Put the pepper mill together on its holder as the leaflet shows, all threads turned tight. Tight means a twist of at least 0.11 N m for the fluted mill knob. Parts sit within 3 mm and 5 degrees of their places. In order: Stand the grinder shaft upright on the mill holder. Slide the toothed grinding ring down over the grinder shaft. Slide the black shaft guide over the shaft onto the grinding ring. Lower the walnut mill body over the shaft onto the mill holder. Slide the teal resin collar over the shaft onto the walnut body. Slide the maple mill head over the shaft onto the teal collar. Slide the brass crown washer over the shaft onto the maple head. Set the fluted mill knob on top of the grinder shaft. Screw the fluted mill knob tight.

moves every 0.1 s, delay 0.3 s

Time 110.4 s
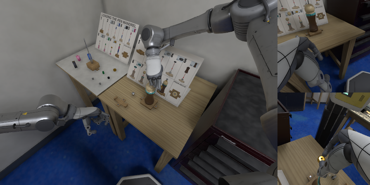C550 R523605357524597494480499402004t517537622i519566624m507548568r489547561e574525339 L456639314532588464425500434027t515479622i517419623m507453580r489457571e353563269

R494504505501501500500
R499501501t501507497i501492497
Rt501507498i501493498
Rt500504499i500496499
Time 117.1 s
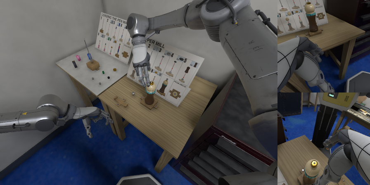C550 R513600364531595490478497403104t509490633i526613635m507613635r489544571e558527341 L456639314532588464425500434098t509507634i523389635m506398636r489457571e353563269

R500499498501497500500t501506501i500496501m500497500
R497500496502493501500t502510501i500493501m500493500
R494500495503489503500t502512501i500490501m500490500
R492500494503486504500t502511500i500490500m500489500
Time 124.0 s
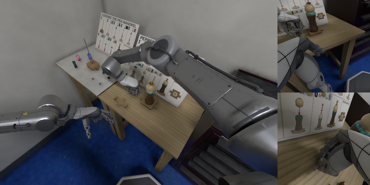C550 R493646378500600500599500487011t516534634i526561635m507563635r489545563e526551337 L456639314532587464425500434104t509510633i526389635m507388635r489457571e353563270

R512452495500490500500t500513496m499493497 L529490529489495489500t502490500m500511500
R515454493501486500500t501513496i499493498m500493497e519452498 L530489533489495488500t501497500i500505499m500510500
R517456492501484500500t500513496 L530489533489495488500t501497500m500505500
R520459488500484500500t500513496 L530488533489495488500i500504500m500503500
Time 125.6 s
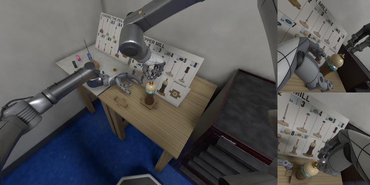C550 R517600362500600500588501547010t516535634i526560635m506563635r489547560e561499331 L497620369579511440440499420071t512492634i525405636m507405635r489457572e401598306

Rt499509497
Rt499509497 L500499499500499500500
Rt499509497
Rt499509497
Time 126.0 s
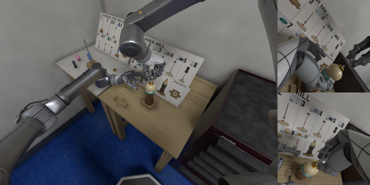C550 R517599362500600500588500547011t516534634i526560636m506563635r489547560e561499331 L504619371581502441441500419071t512492634i525405636m507405635r489457572e406602305

R501499499t499511497i499495498m500494497 L502499498
Rt500514496i499494497m500493496 L508498494
R501500499t499514496 L515498490
R501506500t500515496i499494498m500492497 L518499487
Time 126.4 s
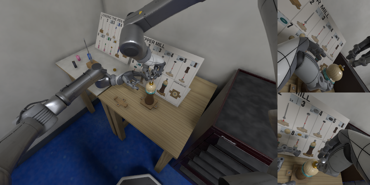C550 R517600362500600500588500547011t516534634i526560636m506563635r489547560e561499331 L504619371581502442442500419071t512492634i525405636m507405635r489457572e406602305

R501511500t499515496 L518500486
R500511500t499514496 L517500487
R500509499t499514496 L515499489
R500505498t499514496 L509499492
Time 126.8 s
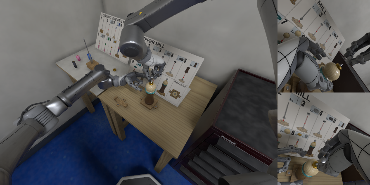C550 R517601363500600500588500547010t516535634i526560635m507563635r489547560e561501332 L511618367581502442442500419071t512492634i525405636m507405635r489457572e407604304

Rt499514496
Rt500517495i498493498m499491496
Rt499515495i498494498m499492496 Lt500499500i500501500m500502500
Rt500517495m499491496 Lt501496500i500504500m500505500
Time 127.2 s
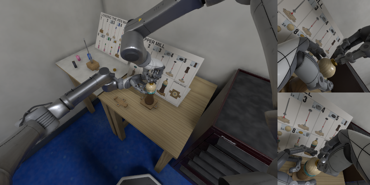C550 R517605363500600500588500547010t516535634i526560635m507563635r489547560e560503333 L515619363581502442442500419071t512492634i525405636m507405635r489457572e407605303

Rt500519494i498492497
Rt500521493i498491496m500490495 Lt501496500i500504500m500505500
Rt500521493 Lt501496500i500504500m500505500
Rt500521493 Lt501496500i500504500m500505500
Rt500521493i498492497 Lt501496500i500505500m500505500
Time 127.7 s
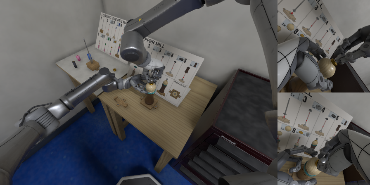C550 R517605363500600500588500547010t516535634i525559635m506562635r489547560e560503333 L515619363581502442442500419064t512489634i525409636m507409635r489457572e407605303

Rt500521493 Lt501496500i500505500m500505500
Rt500521493 Lt501496500i500505500m500505500
Rt499519494i499493497m499491496 Lt501496500i500505500m500500499
Rt500521493i499492497m499490496 Lt500501500i500502500
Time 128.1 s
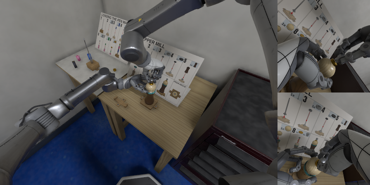C550 R517605363500600500588500547010t516535634i525559635m507562635r489547560e560503333 L515619363581502442442500419054t513485634i525414636m507415636r489457572e407605303

Rt500521493m499490495 Lt500493499i500504499m500505498r500500499
Rt500521493 Lt501485498i499507499m500510499r500500497
Rt499521493 Lt502478496i499511498m500512498
Rt499521492 Lt501479496r500500497
Rt499521492 Lt501478496i499512498m500512497r500500497
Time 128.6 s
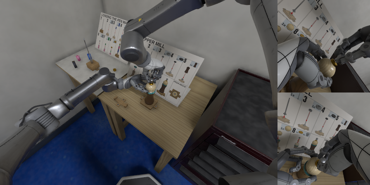C550 R517605363500600500588500547009t516535634i526559635m507562635r489547560e560503333 L515619363581502442442500419049t513482634i526417635m507417635r489457571e407605303

Rt499521493 Lt501479496r500500497
Rt498514496i498495499m500492497 Lt501479496r500500497
Rt498515495i498495498 Lt501479496r500500497
R500500499500502500500t499519494i498493497m499491496 Lt501479496r500499497
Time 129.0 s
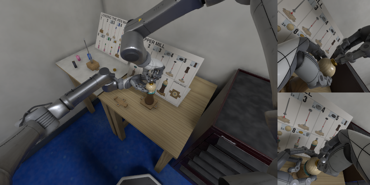C550 R517605363500600500588500547009t516535634i526559635m507562635r489547560e560503333 L515619363581502442442500419047t513481634i526418635m507417635r489456567e407605303

R501500499500514500500t499521493i498492497m499490495 Lt501479496r500499497
R501500499500527500500t499518494i499493497 Lt501479496r500499497
R501500499500540500500t499520493e488517507 Lt501479496r500499498
R501500499500550500500t499520493i498493497 Lt501479496
